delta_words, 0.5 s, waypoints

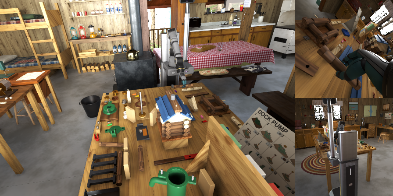R 270 615 1266, 0 100 1, 12 1 -99, 22, tips 13 22 104, 18 57 105, 3 57 105. Base. Camera 1545, -3 49 87, 100 6 0

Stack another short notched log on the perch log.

R right 184 down 4 near 88 tipaway 0 close 15t502515496i500491497m500495498 B500500500
